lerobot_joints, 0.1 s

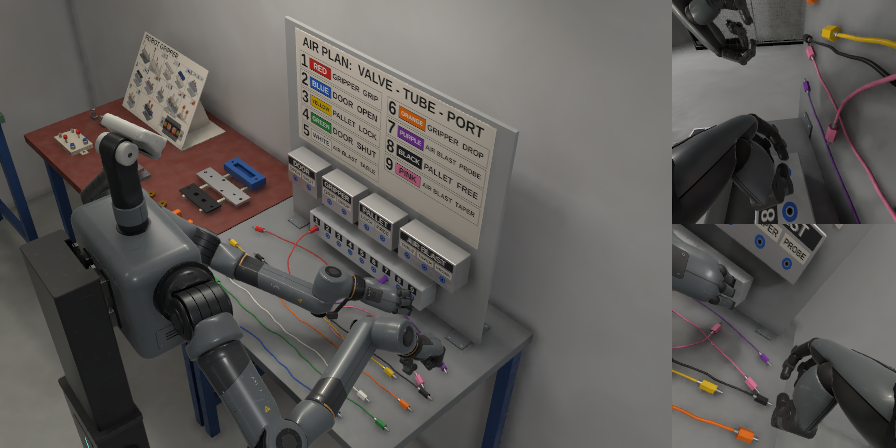R joints -7 56 -8 117 35 -60 34, 520 -381 113, 0 2 -100, 100 -7 0, 9, tips 18 28 107, 26 64 109, 6 44 75, -13 40 67. L joints 39 1 -60 56 -41 -21 21, 651 -178 86, 84 5 -54, -18 97 -18, 0, tips 17 -37 107, 25 -56 109, 6 -44 75, -13 -40 67. Torso joints 762. Base. Camera -334 -1164 1485, 47 61 -63, 79 -61 0
{"right_j1.pos": -6.6, "right_j2.pos": 56.4, "right_j3.pos": -8.3, "right_j4.pos": 117.1, "right_j5.pos": 34.9, "right_j6.pos": -60.2, "right_j7.pos": 33.9, "right_grip.pos": 9, "right_thumb_x.pos": 17.7, "right_thumb_y.pos": 28.5, "right_thumb_z.pos": 107.4, "right_index_x.pos": 25.5, "right_index_y.pos": 64.1, "right_index_z.pos": 109.2, "right_middle_x.pos": 5.6, "right_middle_y.pos": 43.9, "right_middle_z.pos": 75.0, "right_ring_x.pos": -13.1, "right_ring_y.pos": 40.3, "right_ring_z.pos": 66.8, "left_j1.pos": 38.5, "left_j2.pos": 1.1, "left_j3.pos": -59.6, "left_j4.pos": 56.4, "left_j5.pos": -40.6, "left_j6.pos": -21.3, "left_j7.pos": 21.2, "left_grip.pos": 0, "left_thumb_x.pos": 17.2, "left_thumb_y.pos": -36.7, "left_thumb_z.pos": 107.2, "left_index_x.pos": 24.8, "left_index_y.pos": -56.5, "left_index_z.pos": 108.5, "left_middle_x.pos": 5.6, "left_middle_y.pos": -43.5, "left_middle_z.pos": 75.0, "left_ring_x.pos": -13.1, "left_ring_y.pos": -40.4, "left_ring_z.pos": 66.6, "t1.pos": 762.3, "forward.pos": 0.0, "left.pos": 0.0, "turn_left.pos": 0.0}

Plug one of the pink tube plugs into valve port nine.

{"right_j1.pos": -6.7, "right_j2.pos": 56.4, "right_j3.pos": -8.3, "right_j4.pos": 117.1, "right_j5.pos": 34.9, "right_j6.pos": -60.2, "right_j7.pos": 33.9, "right_grip.pos": 10, "right_thumb_x.pos": 17.7, "right_thumb_y.pos": 28.4, "right_thumb_z.pos": 107.4, "right_index_x.pos": 25.6, "right_index_y.pos": 64.4, "right_index_z.pos": 109.3, "right_middle_x.pos": 5.6, "right_middle_y.pos": 43.9, "right_middle_z.pos": 75.1, "right_ring_x.pos": -13.2, "right_ring_y.pos": 40.3, "right_ring_z.pos": 66.9, "left_j1.pos": 39.5, "left_j2.pos": 0.5, "left_j3.pos": -58.6, "left_j4.pos": 54.0, "left_j5.pos": -41.3, "left_j6.pos": -19.6, "left_j7.pos": 22.0, "left_grip.pos": 0, "left_thumb_x.pos": 16.8, "left_thumb_y.pos": -36.4, "left_thumb_z.pos": 107.3, "left_index_x.pos": 24.5, "left_index_y.pos": -56.3, "left_index_z.pos": 108.3, "left_middle_x.pos": 5.6, "left_middle_y.pos": -43.5, "left_middle_z.pos": 75.1, "left_ring_x.pos": -13.1, "left_ring_y.pos": -40.4, "left_ring_z.pos": 66.7, "t1.pos": 762.3, "forward.pos": 0.0, "left.pos": 0.0, "turn_left.pos": 0.0}
